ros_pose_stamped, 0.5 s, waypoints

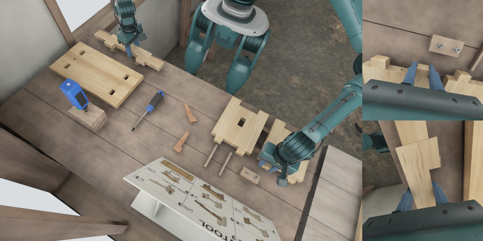R 305 -322 25, 0 0 -100, 100 -1 0, 44. L 493 390 30, 0 0 -100, -1 -100 0, 28. Base. Camera 835 196 750, -42 -19 -89, -51 86 6
right_pose: {position: {x: 0.3048, y: -0.3216, z: 0.0255}, orientation: {x: -0.711, y: -0.703, z: 0.000, w: 0.000}}
right_gripper: {position: 0.0438}
left_pose: {position: {x: 0.4925, y: 0.3903, z: 0.0296}, orientation: {x: 1.000, y: -0.005, z: 0.001, w: 0.000}}
left_gripper: {position: 0.0276}
base: {forward: 0.0000, left: 0.0000, turn_left: 0.000}

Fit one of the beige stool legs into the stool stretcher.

right_pose: {position: {x: 0.3103, y: -0.2863, z: 0.0980}, orientation: {x: -0.756, y: -0.649, z: -0.038, w: 0.076}}
right_gripper: {position: 0.0338}
left_pose: {position: {x: 0.4574, y: 0.3913, z: 0.1160}, orientation: {x: 1.000, y: -0.008, z: 0.004, w: 0.000}}
left_gripper: {position: 0.0221}
base: {forward: 0.0006, left: 0.0002, turn_left: 0.000}
